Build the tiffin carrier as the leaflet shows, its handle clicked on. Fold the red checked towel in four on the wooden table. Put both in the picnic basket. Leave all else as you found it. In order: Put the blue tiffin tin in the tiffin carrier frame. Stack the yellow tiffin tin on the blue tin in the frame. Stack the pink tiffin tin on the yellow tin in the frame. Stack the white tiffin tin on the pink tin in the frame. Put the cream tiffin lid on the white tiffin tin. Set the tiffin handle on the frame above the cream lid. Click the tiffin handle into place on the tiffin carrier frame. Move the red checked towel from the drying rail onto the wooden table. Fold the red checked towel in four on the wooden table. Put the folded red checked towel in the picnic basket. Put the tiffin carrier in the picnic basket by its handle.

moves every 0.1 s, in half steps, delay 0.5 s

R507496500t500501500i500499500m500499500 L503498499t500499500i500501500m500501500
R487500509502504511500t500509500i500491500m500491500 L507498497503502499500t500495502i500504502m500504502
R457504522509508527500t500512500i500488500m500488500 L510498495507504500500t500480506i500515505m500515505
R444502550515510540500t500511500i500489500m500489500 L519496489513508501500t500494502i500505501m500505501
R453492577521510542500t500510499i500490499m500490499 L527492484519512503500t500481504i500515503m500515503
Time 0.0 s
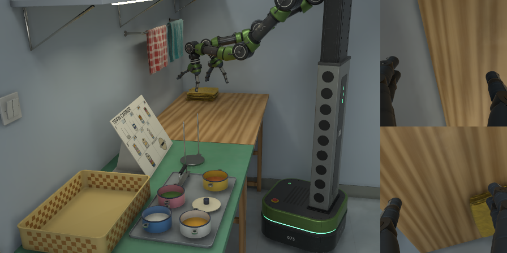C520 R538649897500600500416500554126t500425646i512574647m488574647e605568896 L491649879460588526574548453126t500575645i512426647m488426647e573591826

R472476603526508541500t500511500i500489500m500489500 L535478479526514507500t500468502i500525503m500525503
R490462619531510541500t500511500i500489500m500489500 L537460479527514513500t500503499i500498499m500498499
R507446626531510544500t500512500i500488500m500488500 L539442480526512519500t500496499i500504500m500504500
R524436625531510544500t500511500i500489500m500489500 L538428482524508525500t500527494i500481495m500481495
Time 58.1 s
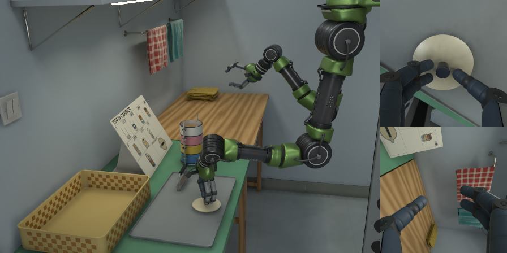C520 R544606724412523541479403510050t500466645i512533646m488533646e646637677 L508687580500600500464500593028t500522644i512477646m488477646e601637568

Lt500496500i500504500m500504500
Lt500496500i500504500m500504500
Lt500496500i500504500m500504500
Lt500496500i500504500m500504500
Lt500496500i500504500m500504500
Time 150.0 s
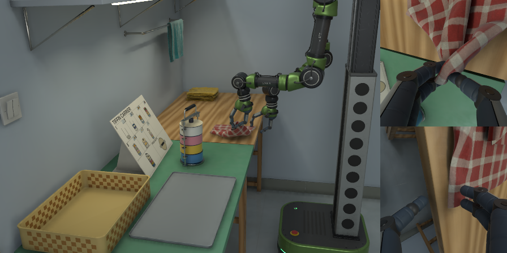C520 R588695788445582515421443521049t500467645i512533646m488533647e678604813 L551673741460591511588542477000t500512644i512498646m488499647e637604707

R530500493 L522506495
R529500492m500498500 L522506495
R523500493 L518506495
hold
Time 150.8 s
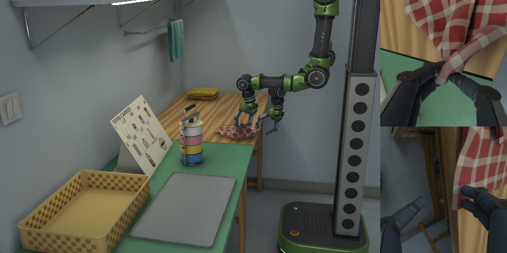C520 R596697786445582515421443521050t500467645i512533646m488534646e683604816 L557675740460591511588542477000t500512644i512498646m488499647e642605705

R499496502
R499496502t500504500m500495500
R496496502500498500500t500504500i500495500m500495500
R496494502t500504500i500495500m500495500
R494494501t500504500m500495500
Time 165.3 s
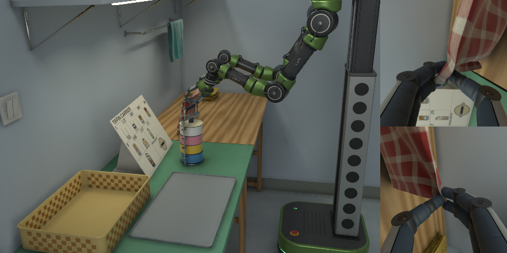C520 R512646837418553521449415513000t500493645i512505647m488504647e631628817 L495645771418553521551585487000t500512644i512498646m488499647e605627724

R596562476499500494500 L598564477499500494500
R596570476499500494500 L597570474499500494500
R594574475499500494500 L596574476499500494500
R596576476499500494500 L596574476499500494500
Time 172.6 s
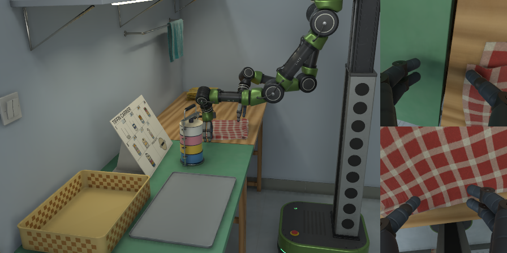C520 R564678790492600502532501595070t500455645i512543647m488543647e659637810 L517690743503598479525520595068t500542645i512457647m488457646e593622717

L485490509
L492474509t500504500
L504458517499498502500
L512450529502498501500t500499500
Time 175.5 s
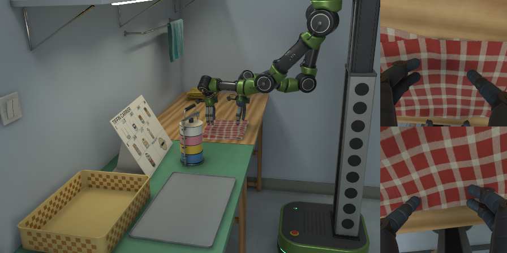C520 R562684787492600502532501595070t500455645i512543647m488543647e658637810 L524684791508600498525500597070t500545646i512457647m488457646e590615734

hold
hold
Rt500504500i500496500m500496500 Lt500496500i500504501m500505501
R500504500t500505500i500495500m500495500 Lt500495500i500505501
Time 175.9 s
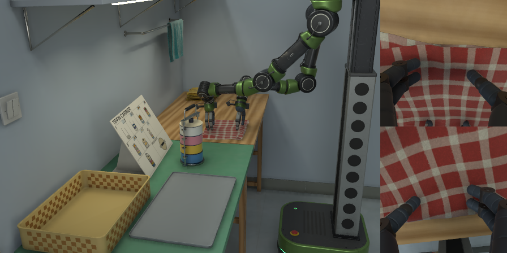C520 R562691787492600502532501595070t500455645i512543647m488543647e658637810 L523691791508600498525500597070t500545646i512457647m488457646e589613735

Rt500505500 Lt500495500m500505500
Rt500505500i500495500m500495500 L503504499t500495500i500505500m500505500
Rt500505500i500495500m500495501 Lt500495500m500505500
Rt500505500i500495500 L503504499501502498500t500495500i500505500m500505500
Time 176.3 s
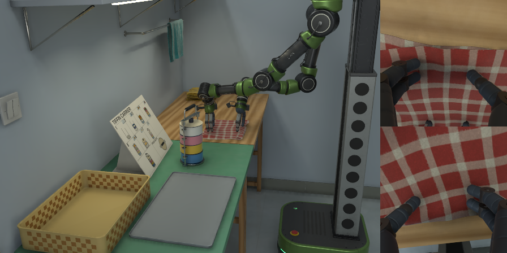C520 R562692787492600502532501595069t500456645i512543647m488543646e658637810 L523692791507600498525500597069t500544646i512457646m488458646e588613735

Rt500505500i500495500m500500501 L503504499t500495500i500505501m500505500
Rt500505500i500495500 Lt500495500m500505500
Rt500505500i500495500 L503504499501500498500t500495500i500505501m500505500
Rt500505500i500495500 Lt500495500i500505500m500506500
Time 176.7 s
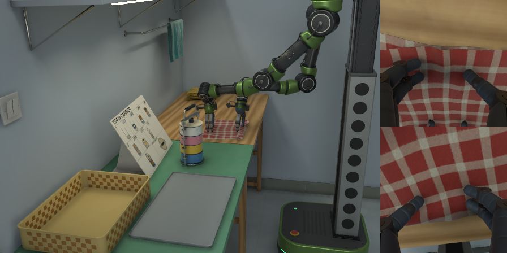C520 R562692787492600502532500595059t500462646i512537647m488541646e658637810 L523692790507600498525501597059t500538646i512459646m488464647e588613735

Rt500505500i500495500 Lt500495500m500506500
Rt500505500i500494500 Lt500494500i500505500m500506500
Rt500505500i500494500 Lt500494500i500500501m500506500
Rt500505500i500494500 Lt500494500m500506500
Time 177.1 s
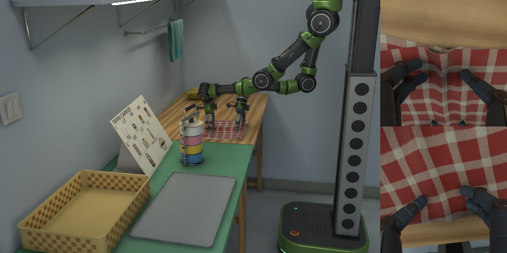C520 R562692787492600502532500595051t500468646i512531647m488541646e658637810 L523692791507600497525501597050t500533646i512460647m488470647e588612735

Rt500505500i500494500 Lt500494500m500506500
Rt500505500i500494500 Lt500494500m500506500
Rt500505500i500494500 Lt500494500m500506500
Rt500505500i500494500 Lt500494499m500506499
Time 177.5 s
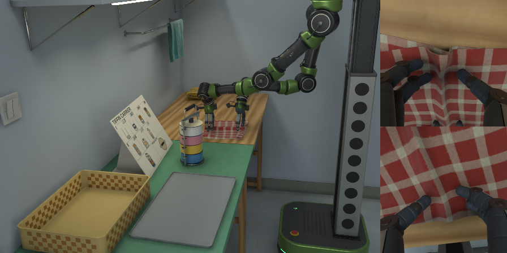C520 R562692787492600502532500595042t500474646i512525647m488541646e658637810 L523692791507600497525501597041t500527646i512462646m488476647e588612735

Rt500506500i500494500 Lt500494499m500507499
Rt500506500i500494500 Lt500494500m500506500
Rt500506500i500494500 Lt500495500m500505500
Rt500506499i500494499 Lt500495500m500505500
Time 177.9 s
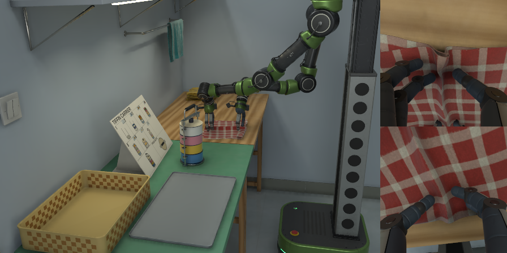C520 R562692787492600502532500595034t500479646i512518647m488541646e658637810 L523691791507600497525501597032t500521646i512461647m488482647e588612735

Rt500506499i500494499 Lt500494500i500499500m500507499
Rt500506500i500494500 Lt500494500
Lt500493499m500503499
R503504499t500505500i500494499 Lt500494497i500504500m500506498
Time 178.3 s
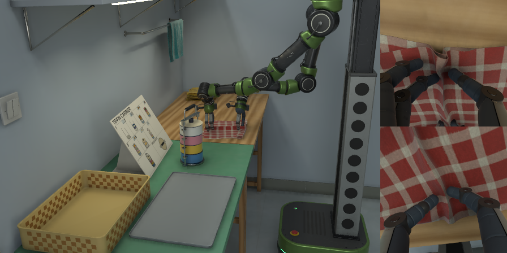C520 R562692787492600502532500595025t500485646i512512647m488541646e658637810 L523691791507600497525501597024t500515646i512462647m488487647e588612735

Rt500506499i500493499 Lt500488494i500510499m500512495
Rt500507499i500497499 Lt500482491i500515498m500517493
Rt500505498i500495498m500497500 Lt500485492i500513498
Rt500511494i500489495m500491499 Lt500487493i500510499m500514494
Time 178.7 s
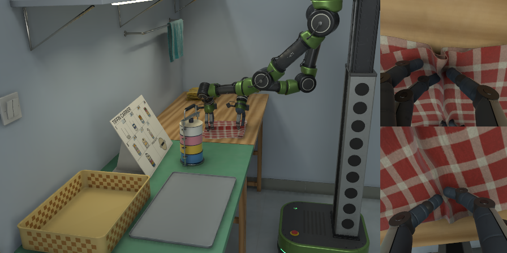C520 R562692787492600502532500595017t500491646i512508647m488541646e658637810 L523691791507600498525500597020t500512647i512462646m488489648e588612735

Rt500517490i500484492m500486498 Lt500487493m500515494
Rt500518490i500482492m500486498
Lt500486494
Rt500518491 Li500503500m500516494
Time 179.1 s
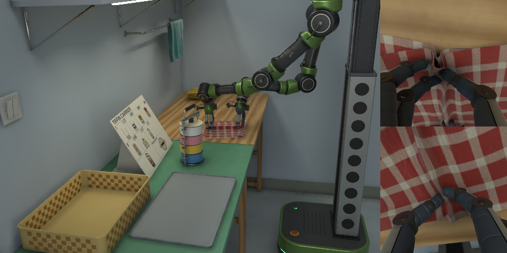C520 R562692786492600502532501595014t500493647i512508648m488541647e658637810 L523692791507600498525500597006t500505643i512472645m488492646e588612735

Ri500481492m500497500
Lt500486493i500504499m500517493
Rt500518491i500480492m500498500 Lt500485492m500518493
Rm500498500
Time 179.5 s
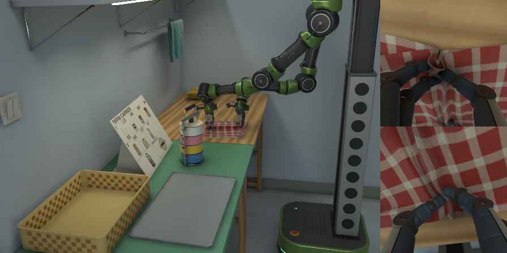C520 R562692787492600502532501595005t500495645i512507647m488527645e658637810 L523692791508600498525500597003t500505643i512476645m488492646e588612735

Rt500519491
Rt500519490i500479491m500498500 Li500502500
hold
R504494500t500520490m500498500 L503492499
R505478503 L503478502
R505462508503498499500 L505460508502500501500
R505446510506500499500m500498499 L506444513504500500500t500485492m500519492
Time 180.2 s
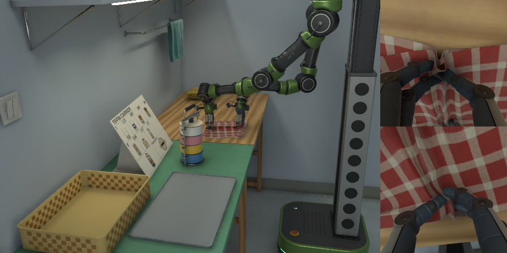C520 R562692786491600502532501595002t500496646i512508648m488523645e658637810 L523692791508600498525500597001t500504644i512479644m488492647e587612735

R508430517510500499500 L510428525509500501500
R509412523514500500500 L514412537514500500500
R510402528516500501500m500499500 L515402547517500499500
R512398534519500500500 L515396555519500500500
R516404546520500499500 L518404564520500499500
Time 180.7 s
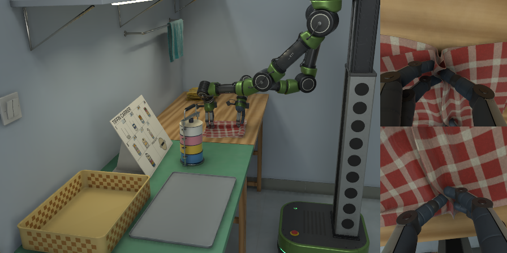C520 R562687788492600503532500595000t500498646i512509649m488522645e658637810 L523687792508600499525499597001t500504644i512480644m488491648e589614735

R518416561523500498500 L522414576522500500500
R523436579523498498500 L527436591522498500500
R527456595523498498500 L529456604522498500500
R530474605523498498500 L530474609522498500500
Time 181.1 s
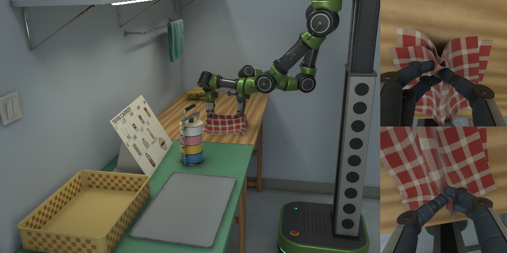C520 R563671792491599511532492595000t500498646i512509649m488521644e657637810 L525671799508599508525491596001t500504644i512480644m488492648e592616735

R531484608523500498500 L530484609523498498500
R521506578524500496500 L524506577525498497500
R511532535524502492500 L511530535527500496500t500485492
R496550481525502487500 L497550479525500495500
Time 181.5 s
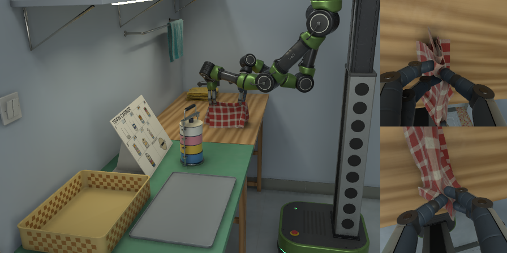C520 R567659805492597524531480593000t500498646i512509649m488521644e656637810 L529659814508598520525479595001t500504644i512480644m488492648e593615739

R485556438521504485500 L485556438523502493500
R477554414518506483500 L480556413521500492500i500501499
R476554404517506485500 L478556405520502491500
R478556405516506486500 L478556405519500493500i500501500
